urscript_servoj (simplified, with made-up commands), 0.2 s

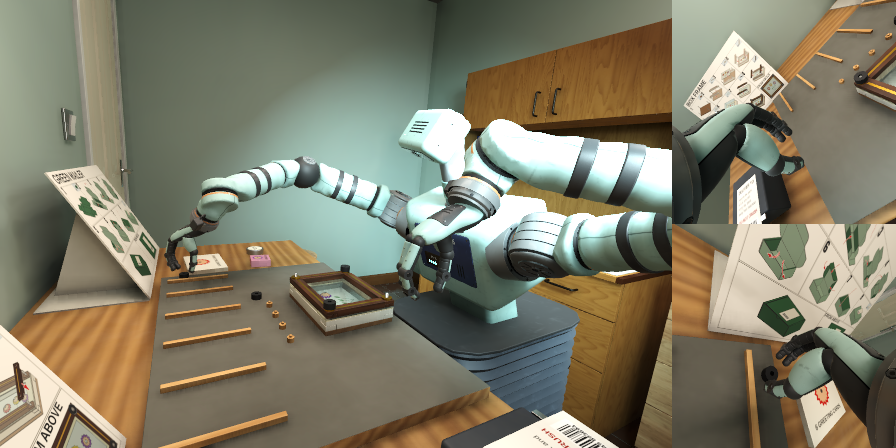R joints 128 50 -112 66 -121 84 -116, 745 -236 865, 0 1 -100, 73 -68 0, 33, tips 12 17 105, 20 62 105, 5 62 105. L joints 145 108 -92 137 -118 96 -148, 458 275 974, 0 0 -100, -100 -3 0, 33, tips 13 -17 105, 20 -62 106, 5 -62 106. Torso joints 85. Base. Camera 749 594 1131, -43 -88 -19, -90 43 5
right: servoj([2.2396, 0.8705, -1.9483, 1.1548, -2.1067, 1.4741, -2.0263])
right: rq_move(152)
right: set_thumb([0.012, 0.017, 0.105])
right: set_index([0.020, 0.062, 0.105])
right: set_middle([0.005, 0.062, 0.105])
left: servoj([2.5344, 1.8886, -1.6139, 2.3856, -2.0590, 1.6701, -2.5775])
left: rq_move(152)
left: set_thumb([0.013, -0.017, 0.105])
left: set_index([0.020, -0.062, 0.106])
left: set_middle([0.005, -0.062, 0.106])
set_torso([0.085])
set_base([0.000, 0.000, 0.0000])

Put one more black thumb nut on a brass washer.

right: servoj([2.2189, 0.8700, -1.9484, 1.1670, -2.1166, 1.4570, -1.9978])
right: rq_move(156)
right: set_thumb([0.012, 0.019, 0.105])
right: set_index([0.020, 0.061, 0.105])
right: set_middle([0.005, 0.060, 0.105])
left: servoj([2.6524, 1.8178, -1.7481, 2.3909, -2.1246, 1.7242, -2.4351])
left: rq_move(153)
left: set_thumb([0.012, -0.017, 0.105])
set_base([0.000, 0.000, -0.0004])
